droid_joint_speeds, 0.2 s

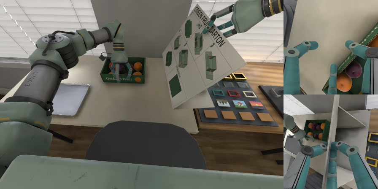R joints 126 59 -107 105 -84 62 -38, 556 -223 336, 51 53 -68, -21 -69 -69, 0, tips 0 -9 146, 7 2 146, -2 7 145. L joints 91 18 -99 55 -117 134 49, 531 158 88, -47 0 -88, 44 87 -24, 72, tips 0 45 147, 35 -20 147, -44 -16 147. Torso joints 258. Base. Head 4 53. Camera 101 4 525, 59 4 -81, 7 -100 0

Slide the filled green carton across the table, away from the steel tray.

[0.00, 0.01, 0.00, 0.01, 0.00, 0.00, 0.00, 0.82, 0.000, 0.000, 0.000, 0.000, 0.000, 0.000, 0.000, 0.000, 0.000, 0.01, 0.01, 0.01, 0.03, 0.00, 0.00, 0.03, 0.67, 0.000, -0.049, -0.008, -0.049, 0.028, -0.013, 0.083, 0.016, -0.012, 0.000, 0.000, 0.000, 0.00, 0.00, 0.00]
